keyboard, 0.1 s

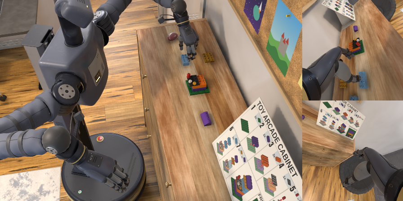R -170 910 469, 0 100 0, 98 0 -22, 96, tips 15 -12 123, 21 106 124, 4 106 125, -13 107 122, -28 104 102. L 123 1090 1211, 1 100 -2, -45 2 89, 70, tips 15 -4 124, 24 -90 126, 6 -89 125, -10 -40 66, -21 -40 59. Base. Camera 1187, -3 77 64, 100 4 0

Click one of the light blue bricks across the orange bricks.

L> a1 f7 w13 e4
